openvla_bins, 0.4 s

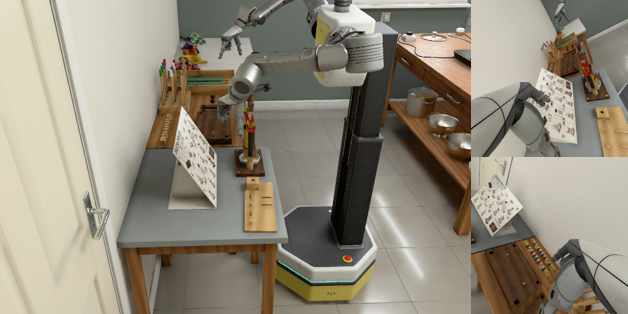R -25 -537 2147, 1 86 51, -90 23 -37, 74, tips 9 -10 133, 16 112 134, 7 47 80, -11 43 71. L -10 -109 1426, 0 86 51, 52 43 -74, 104, tips 9 10 133, 26 -112 135, 7 -112 135, -11 -43 71. Base. Camera 1007, 0 -86 -51

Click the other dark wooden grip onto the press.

done
